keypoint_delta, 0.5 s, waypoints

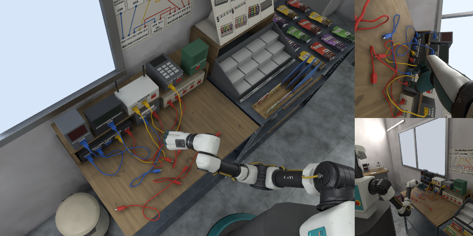R 22 1017 496, -18 71 68, -97 0 -25, 10, tips 15 29 124, 15 65 125, 7 44 74, -10 40 66, -22 39 59. Base. Camera 1967, 4 86 51, 100 -5 0

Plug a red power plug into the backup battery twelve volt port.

R476505486602499479594499516t500498500i500502500m500500500r500500500l500500500 B500500500
